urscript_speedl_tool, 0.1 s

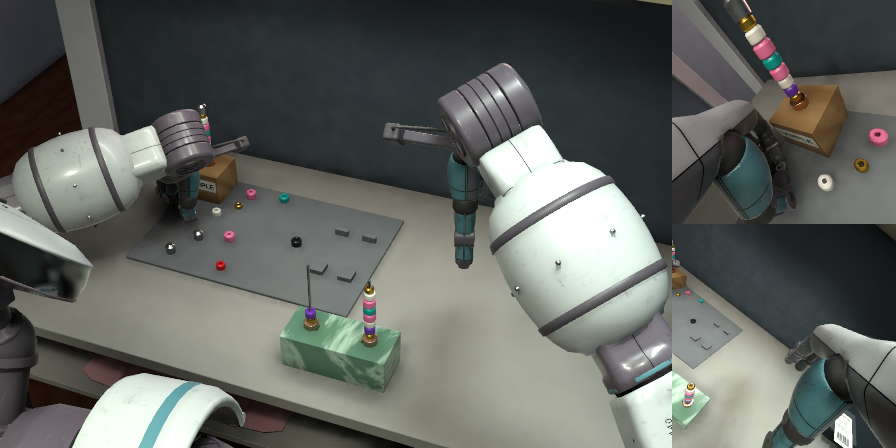R 151 765 991, 0 100 0, 26 0 96, 119, tips 21 -14 152, 30 130 154, 6 130 155. L -301 1066 1416, -1 100 2, 50 2 -87, 1, tips 24 -42 133, 27 -73 135, 9 -54 84. Base. Camera 1071, -2 61 79, 100 3 0

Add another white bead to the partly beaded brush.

speedl(in_tool([0.000, 0.000, 0.000, 0.00, 0.00, 0.00]), a=5) # right
rq_move(0) # right
set_thumb([0.000, 0.000, 0.000]) # right
set_index([0.000, 0.000, 0.000]) # right
set_middle([0.000, 0.000, 0.000]) # right
speedl(in_tool([-0.017, 0.011, -0.106, 0.00, 0.00, 0.09]), a=5) # left
rq_move(255) # left
set_thumb([0.000, 0.000, 0.000]) # left
set_index([0.000, 0.000, 0.000]) # left
set_middle([0.000, 0.000, 0.000]) # left
set_base([0.000, 0.000, 0.00])
